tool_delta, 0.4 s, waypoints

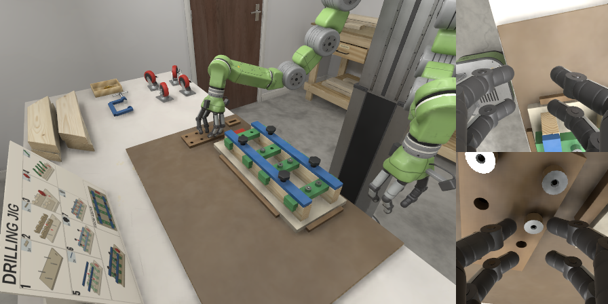R -87 573 877, -22 94 -27, 78 1 -62, 27, tips 18 -21 147, 18 22 147, -18 21 147, -18 -21 147. L 379 470 417, 0 100 0, -94 0 -34, 33, tips 19 24 147, 18 -25 147, -18 -24 147, -18 24 147. Base. Camera 1481, -1 61 79, 100 1 0

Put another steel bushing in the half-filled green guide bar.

R500501500501500503486t500505500i500493500m500494500r500507499 L500500500t500500500i500500500m500500499r500501500 B500500500
